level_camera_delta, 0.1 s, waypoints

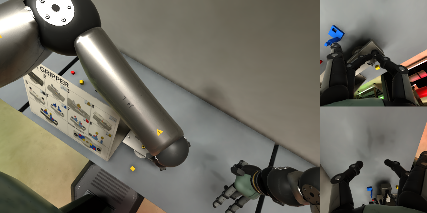R 319 575 -39, 0 100 -1, -52 -1 -85, 52, tips 0 -35 145, 23 103 129, 0 34 147, -23 103 129. L 67 635 45, 0 100 1, 22 0 -97, 7, tips 0 15 144, 23 -84 143, 0 -10 146, -23 -77 145. Base. Camera 1582, 11 93 36, 99 -11 0

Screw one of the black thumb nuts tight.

R500500499500500500499t500500500i500500500m500500500r500500500 L503501499501586500493t500492497i500495496m500515493r500500500 B500500500
